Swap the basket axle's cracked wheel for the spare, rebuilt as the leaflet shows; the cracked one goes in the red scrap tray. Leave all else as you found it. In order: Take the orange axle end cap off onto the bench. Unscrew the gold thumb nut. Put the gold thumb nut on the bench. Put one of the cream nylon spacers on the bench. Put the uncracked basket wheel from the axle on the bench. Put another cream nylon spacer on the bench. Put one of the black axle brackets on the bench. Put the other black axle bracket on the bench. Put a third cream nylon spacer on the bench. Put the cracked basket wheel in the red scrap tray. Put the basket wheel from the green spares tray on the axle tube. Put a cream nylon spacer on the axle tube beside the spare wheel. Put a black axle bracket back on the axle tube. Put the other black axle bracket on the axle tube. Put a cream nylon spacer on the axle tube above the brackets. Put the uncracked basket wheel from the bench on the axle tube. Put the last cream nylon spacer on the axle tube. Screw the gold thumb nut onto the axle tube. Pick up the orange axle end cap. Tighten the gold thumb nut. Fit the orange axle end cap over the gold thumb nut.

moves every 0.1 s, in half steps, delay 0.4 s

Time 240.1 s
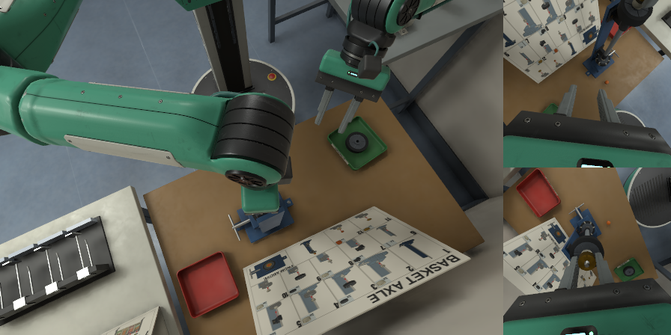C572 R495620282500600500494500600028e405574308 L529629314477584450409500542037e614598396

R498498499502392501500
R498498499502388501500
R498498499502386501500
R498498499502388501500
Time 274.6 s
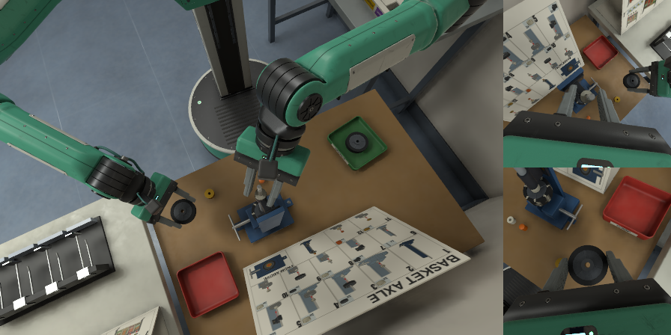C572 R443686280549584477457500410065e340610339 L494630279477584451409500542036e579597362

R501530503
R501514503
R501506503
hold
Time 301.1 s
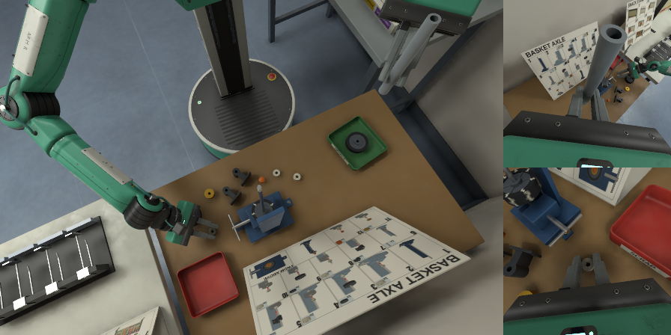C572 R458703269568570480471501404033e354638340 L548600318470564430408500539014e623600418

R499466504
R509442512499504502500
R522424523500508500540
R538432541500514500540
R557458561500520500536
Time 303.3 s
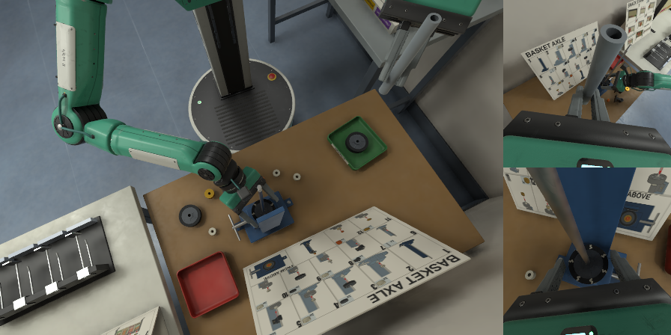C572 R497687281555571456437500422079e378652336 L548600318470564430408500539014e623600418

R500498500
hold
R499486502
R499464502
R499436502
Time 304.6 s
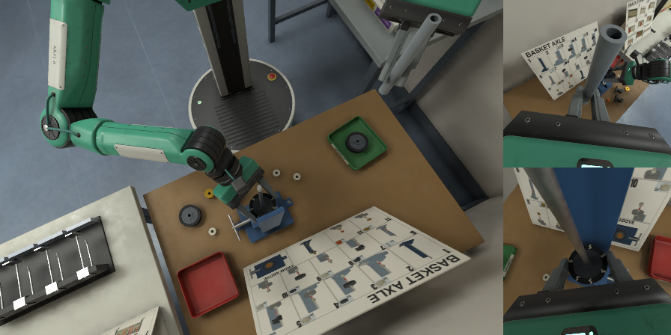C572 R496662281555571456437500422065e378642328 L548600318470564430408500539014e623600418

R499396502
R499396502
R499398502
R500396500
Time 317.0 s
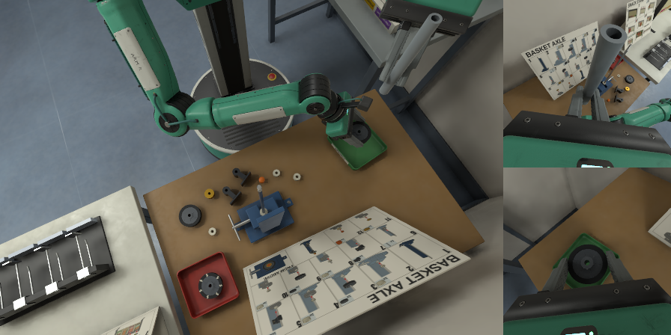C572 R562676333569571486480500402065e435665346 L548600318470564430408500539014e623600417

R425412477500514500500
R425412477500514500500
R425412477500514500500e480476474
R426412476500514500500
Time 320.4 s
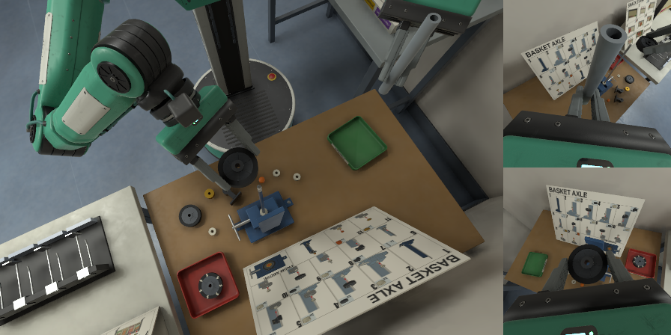C572 R489609287555571456437500422065e386629318 L548600318470564430408500539014e623600418

R505508498
R499508502
R497508503
R497510503
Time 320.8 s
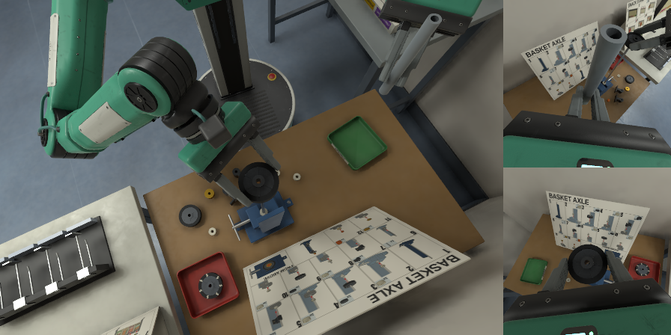C572 R497610281555571456437500422065e393629316 L548600318470564430408500539014e623600418

R497514501
hold
hold
hold
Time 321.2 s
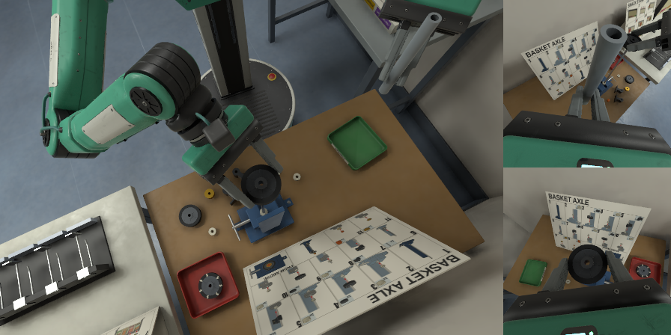C572 R497611281556570455437500422065e394630317 L548600319470564430408500539014e624599418

R495508502
R495502502
R495504502
R495508502
R495510502
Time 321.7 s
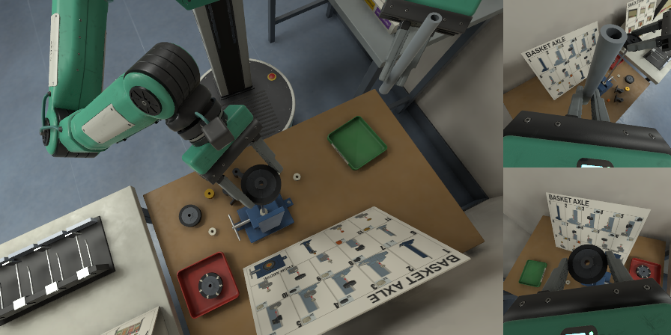C572 R497611281556569454437499422065e393630317 L548600319470564429408500539014e623600418

R495514502
hold
hold
R496508501
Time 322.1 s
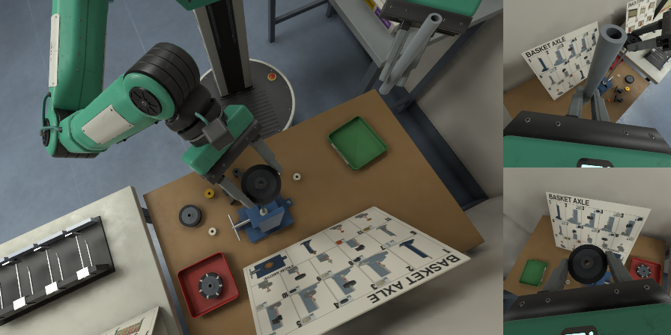C572 R497611281556569454437500422065e393630317 L548600319470564430408500539014e623600418

R497502501
R497504501503500503500
hold
hold
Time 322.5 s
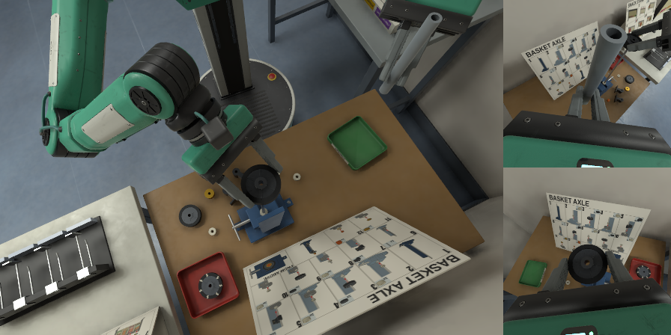C572 R497611281556569454437500422065e393630317 L548600319470564429408500539014e623600418

hold
hold
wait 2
R495502502
R497502503
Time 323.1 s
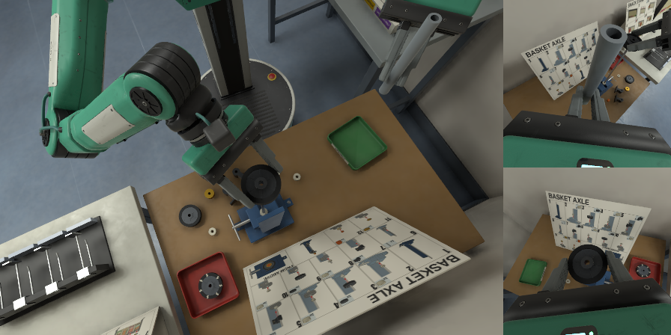C572 R497611281555570455437500422065e393629317 L548600318470564430408500539014e623600418

R499502502
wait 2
R500500500
R498500499
R498502499
R496502499
R494502500
R493502502
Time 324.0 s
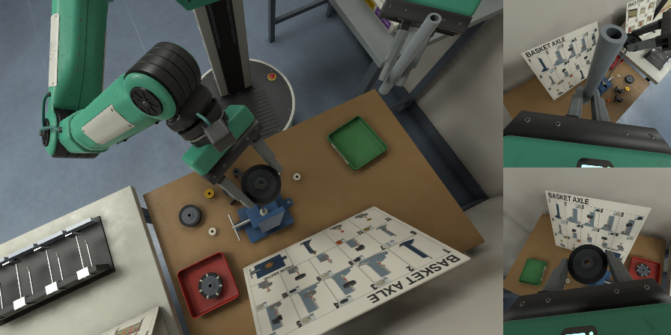C572 R497611281555571455437500422065e394629316 L548600318470564430408500539014e623600418

hold
R494502504
R494500506
hold
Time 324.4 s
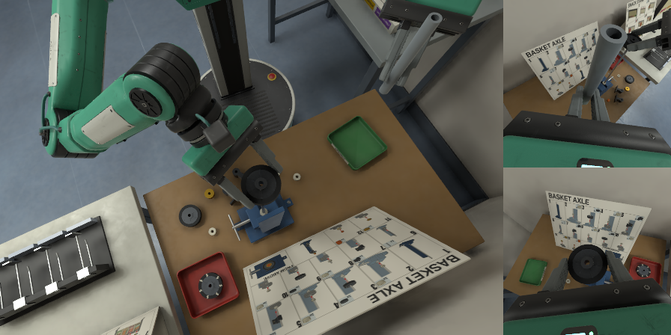C572 R497611281555570455437500422065e393629317 L548600318470564430408500539014e624600418

R498500506
R501500504
R503502503
R506500502
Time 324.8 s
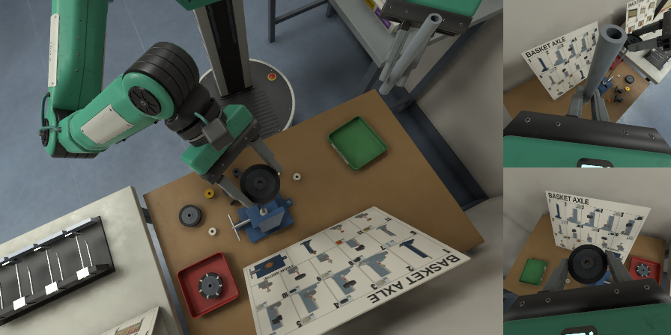C572 R496611281555570455437500422065e393629317 L548600318470564430408500539014e624600418

R508500501
R506502500
R503502499
R501500498
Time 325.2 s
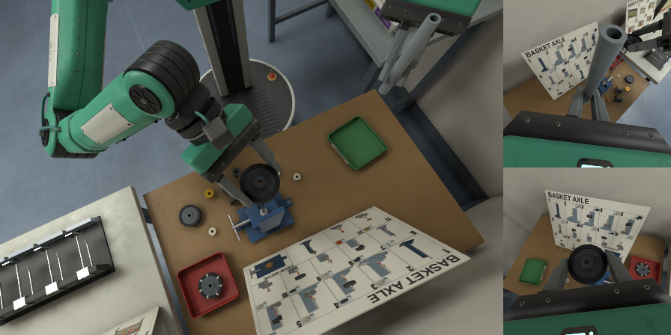C572 R497611282555571455437499422065e394629317 L547600318470564430408500539014e623600418

R499500496
R499502496
R497502497
R494500498
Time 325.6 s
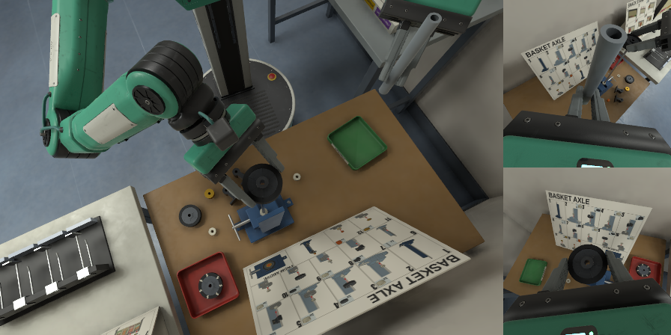C572 R498611281555571455437500422065e394629316 L548600319470564430408500539014e623600418

R492502497
R491502497
R490500498
R491500501
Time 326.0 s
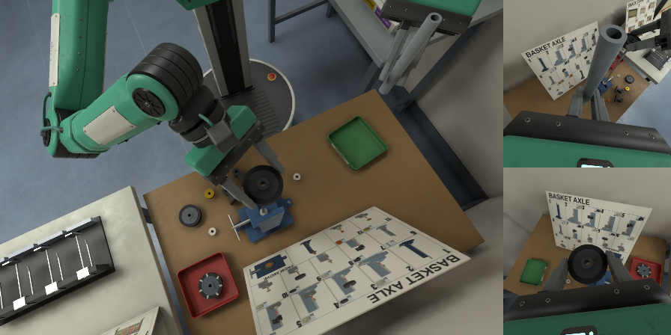C572 R498611281555571456437500422065e394629316 L548600319470564430408500539014e623600418

R490502503
R492500504
R494500504
R495500507
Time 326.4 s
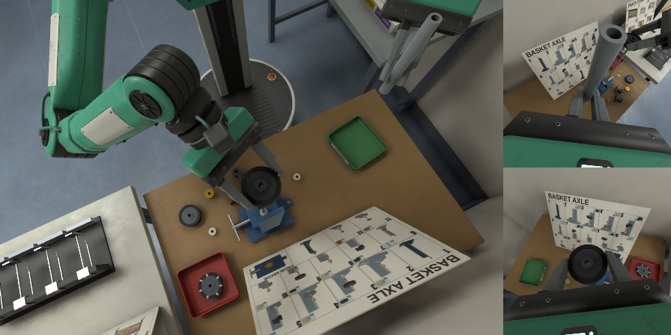C572 R497611280555570456437500422065e393629317 L548600318470564430408500539014e624600418

hold
R499498502
hold
R499500502
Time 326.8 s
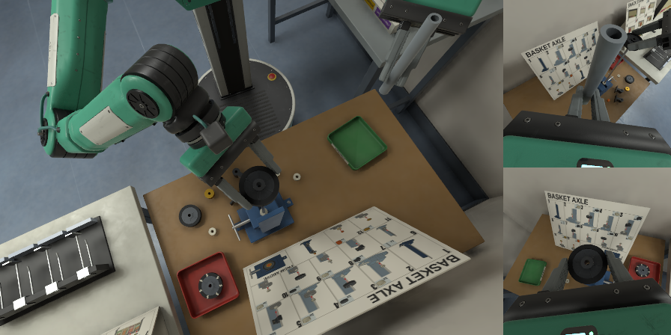C572 R496612281555571456437500422065e393629317 L548600318470564430408500539014e624600418

hold
R497502501
R497502501
hold
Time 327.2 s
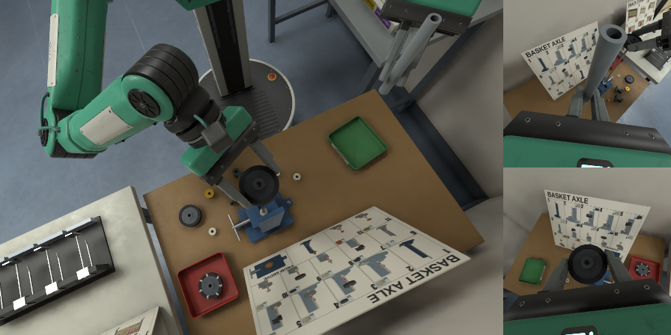C572 R496612281555571456437500422065e393629317 L548600318470564430408500539014e623600418

R499502502
hold
R497502503501500503500
R497502503
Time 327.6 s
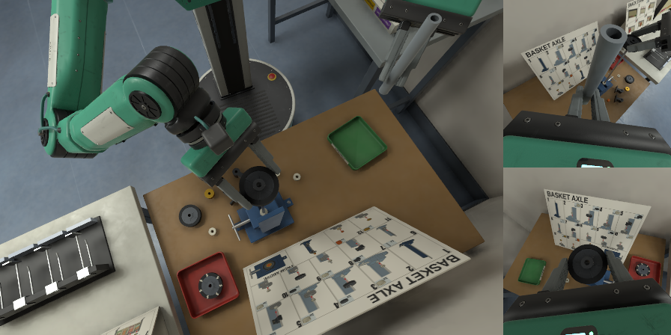C572 R496613281555571455437500422065e392630317 L548600318470564430408500539014e623600418

hold
R499502502
hold
R497502501
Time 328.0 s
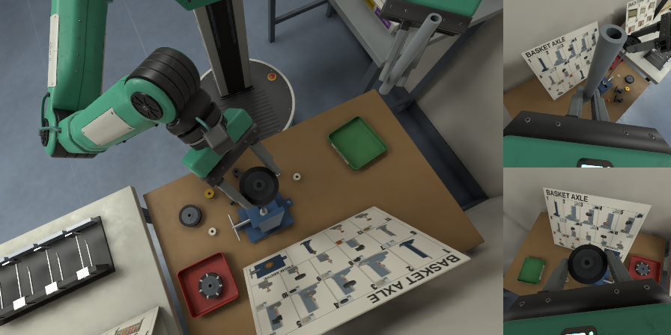C572 R496613281554572456437499422065e392630317 L548600318470564430408500539014e623600418

R497502501
R497502503
R499502504501500503500
R499502502
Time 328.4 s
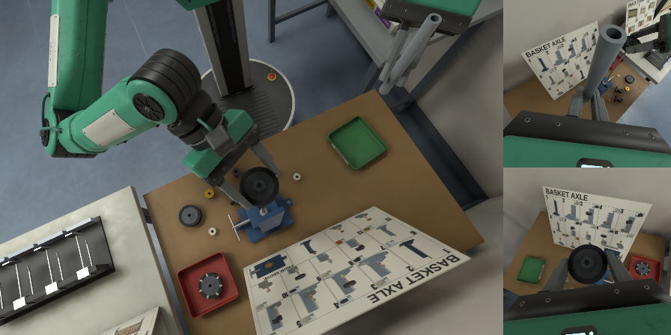C572 R496614281554572456437499422065e392630317 L548600318470564430408500539014e623600418

R499502502
R497502501
hold
R497502503
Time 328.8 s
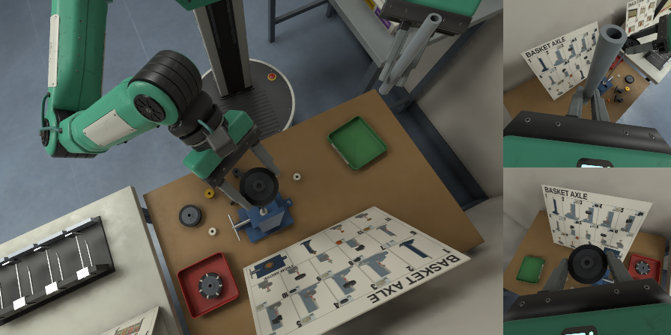C572 R496615281553573456437499422065e393630317 L548600318470564430408500539014e624600418

hold
R497502501501500503500
R497502501
R497502501
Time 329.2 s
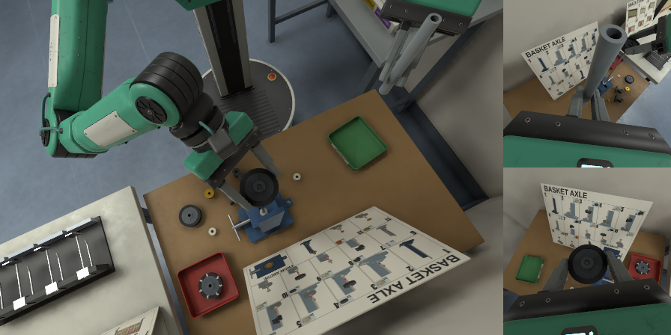C572 R496616281553572456437499422065e392630317 L548600318470564430408500539014e623600418

R497502503
R497502503
hold
R499502502
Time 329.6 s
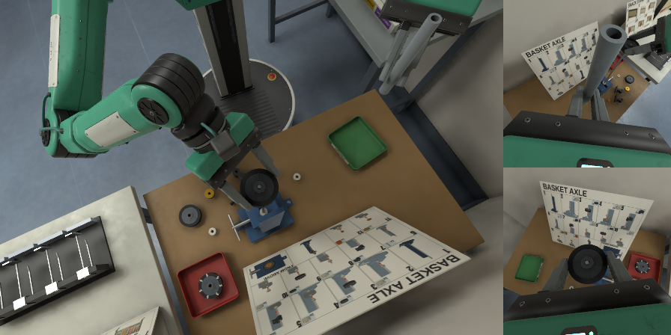C572 R496617281552573457437499422065e392630317 L548600318470564430408500539014e624600418

hold
R497502501
hold
R497500503
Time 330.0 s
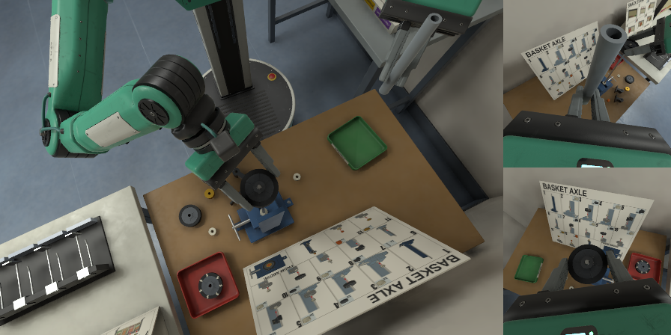C572 R496617281552573457437499422065e392631318 L548600318470564430408500539014e624600418

R497502503499502502500
hold
R499504502
hold
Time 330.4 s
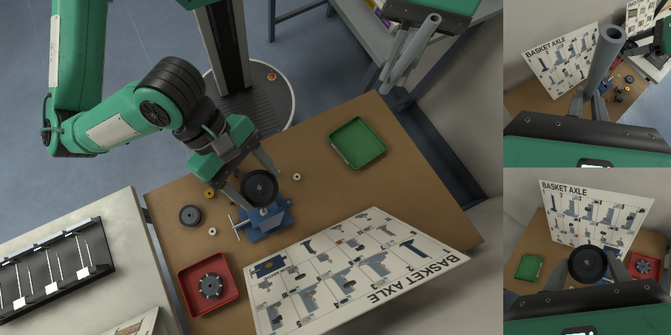C572 R496618281553573457437499422065e392631318 L548600318470564430408500539014e623600418

R499502502
hold
hold
hold
R497498501500500500500
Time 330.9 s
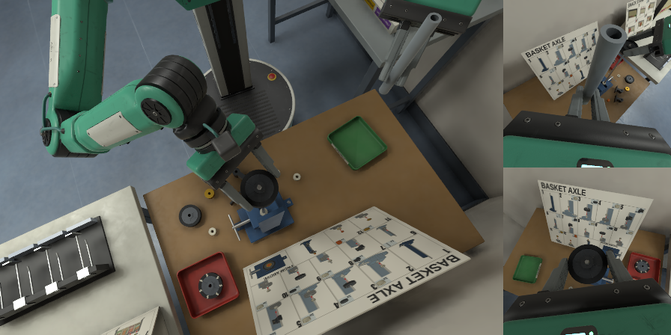C572 R496618281552573456437498423065e392631318 L548600318470564430408500539014e623600418

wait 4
R497524501498500495500
R497552501497498490500
R497578501
R497590503
R499600504
R499602502
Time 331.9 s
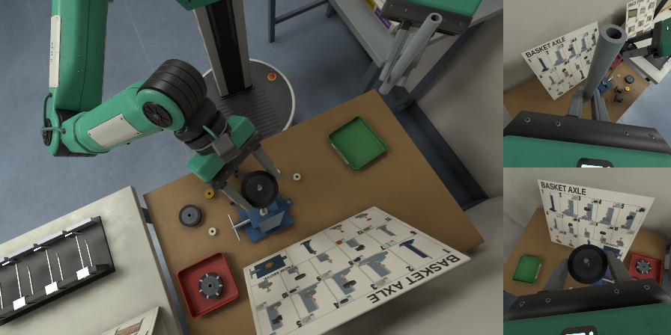C572 R496623281554571456437500422065e389635320 L548600318470564430408500539014e624600418

R497598501
R497598503
R499600502
R499600502
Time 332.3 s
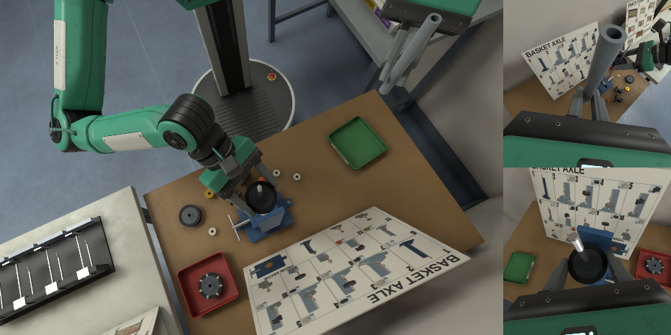C572 R496644281555571456437500422065e384645328 L548600318470564430408500539014e624600418

R499598504
R497596503
R497588501
R499574502
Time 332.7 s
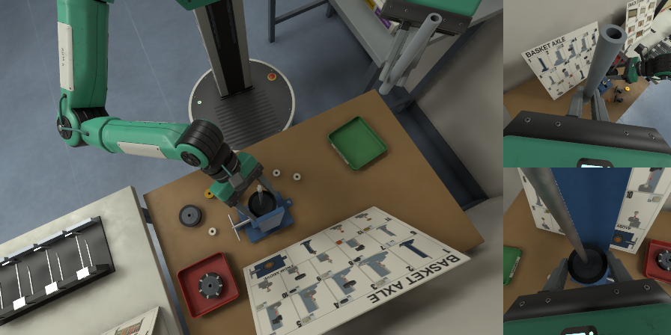C572 R496663281555571456437500422065e382651333 L548600318470564430408500539014e623600418

R499550504
R497526503
R499510502
R499502502499500502514
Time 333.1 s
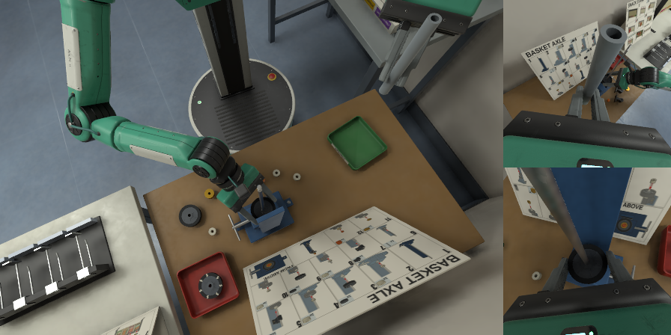C572 R496683281555571456437500422065e381658340 L548600318470564430408500539014e624600418

hold
hold
R497498501
R494496504
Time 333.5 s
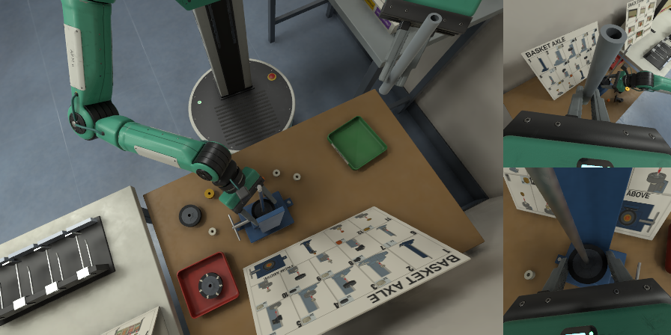C572 R496688281555570455437500422065e381660343 L548600318470564430408500539014e623600418

R479496516500498500500
R461494533500494500500
R438492548501490498500
R420490550501486498500
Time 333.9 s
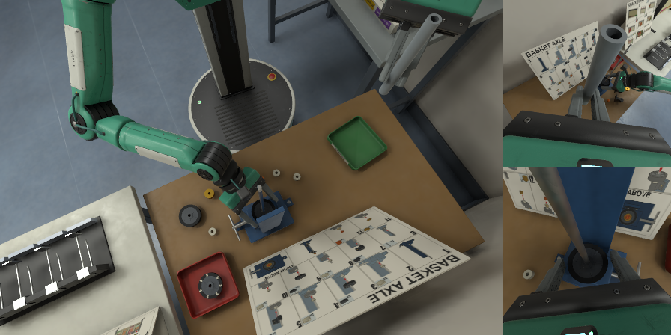C572 R496688281555571455437500422079e380660343 L548600318470564430408500539014e623600418

R411490517500480500500
R413492475500474500460
R421492442502470501460
R428494429502470501460
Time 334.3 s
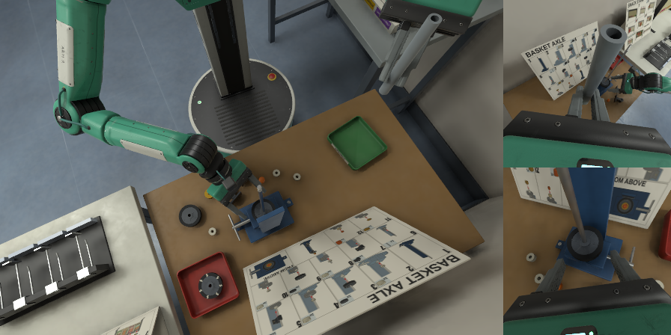C572 R484687289558570459442500418079e366657348 L548600318470564430408500539014e623600418

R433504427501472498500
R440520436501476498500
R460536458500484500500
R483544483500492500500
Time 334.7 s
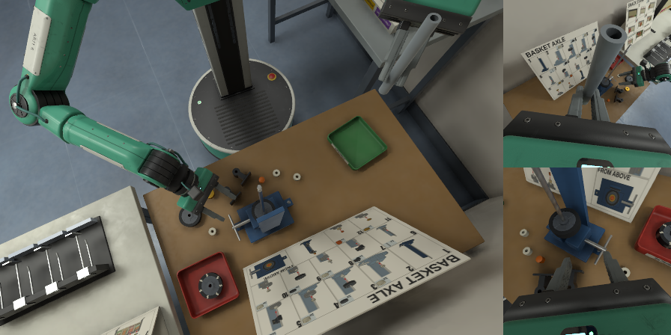C572 R467686279564571471459500409037e352642345 L548600318470564430408500539014e623600418

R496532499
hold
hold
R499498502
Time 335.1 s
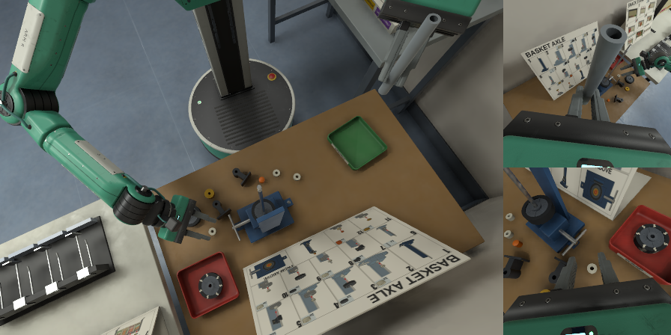C572 R458693269568571479471500404037e353640343 L547600318470565430408500539014e623600418

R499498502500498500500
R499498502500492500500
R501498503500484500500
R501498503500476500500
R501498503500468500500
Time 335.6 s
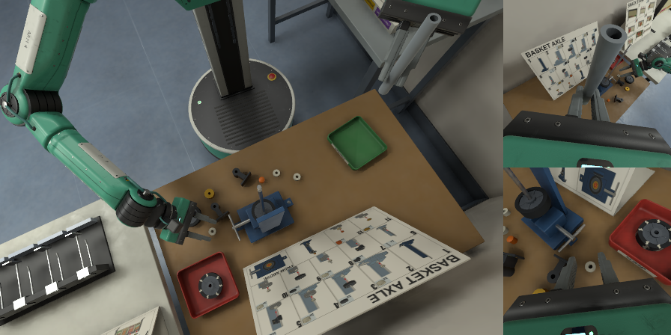C572 R458695269568571479471500404037e353641344 L547600318470564430408500539014e623600418

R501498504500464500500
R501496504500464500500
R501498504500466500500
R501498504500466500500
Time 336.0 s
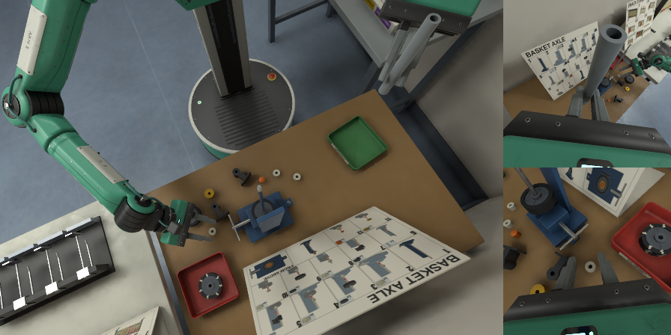C572 R458695269570571489484500401037e356642341 L548600318470564430408500539014e623600418

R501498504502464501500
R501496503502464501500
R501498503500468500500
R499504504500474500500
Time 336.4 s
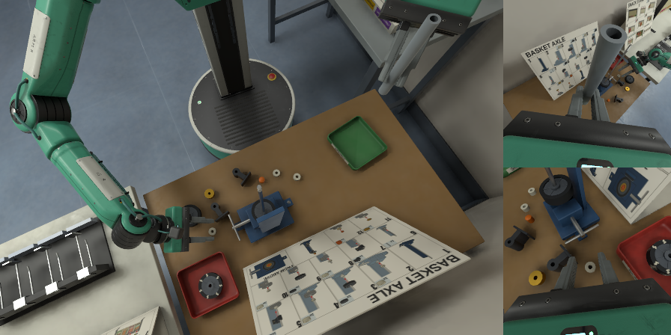C572 R458695270570571507510499401037e362642337 L548600318470564430408500539014e623600418

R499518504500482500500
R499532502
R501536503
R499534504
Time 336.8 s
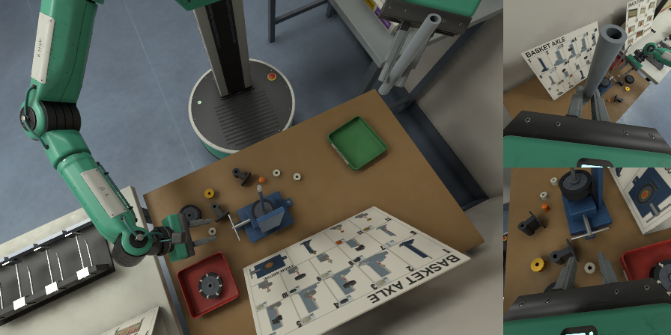C572 R459695270567571524534500406037e369642332 L548600318470564430408500539014e623600418

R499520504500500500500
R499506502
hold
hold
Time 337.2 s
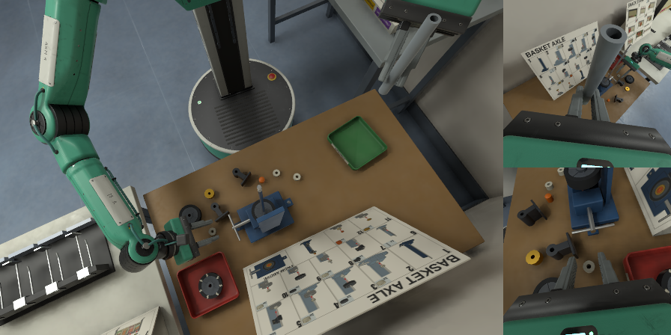C572 R459701270565571528539500408037e373644332 L548600318470564430408500539014e623600418

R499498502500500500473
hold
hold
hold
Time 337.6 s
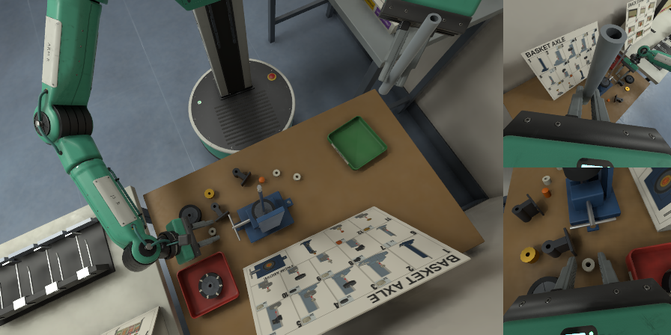C572 R459703270565571528539500408037e373644332 L548600318470564430408500539014e624600418

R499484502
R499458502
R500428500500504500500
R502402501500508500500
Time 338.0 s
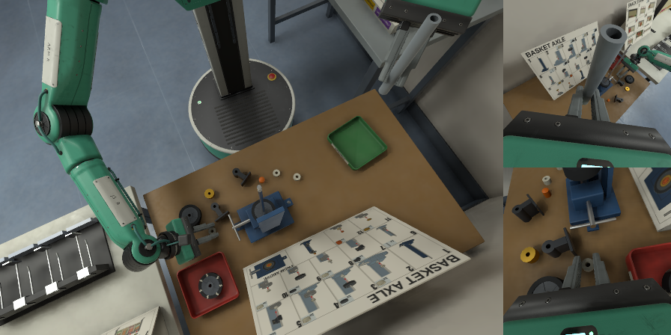C572 R458703270565571528539500408020e373644332 L548600318470564430408500539014e624600418

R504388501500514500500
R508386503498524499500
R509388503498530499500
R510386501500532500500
